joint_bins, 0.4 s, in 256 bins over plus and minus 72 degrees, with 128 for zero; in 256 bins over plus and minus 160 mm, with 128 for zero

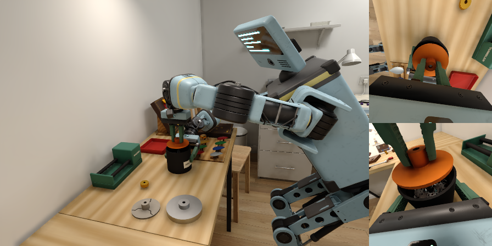R joints 108 -4 -84 63 -66 26 -45, 569 262 51, 9 93 -35, 100 -10 0, 103. L joints -30 138 71 89 108 -90 -52, 569 262 134, 0 1 -100, 100 -10 0, 25. Torso joints 295. Base. Camera 264 1026 479, 32 -89 -32, -95 -31 -6

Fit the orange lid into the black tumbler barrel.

128 128 128 128 128 128 128 237 127 128 127 129 127 130 129 0 128 128 128 128
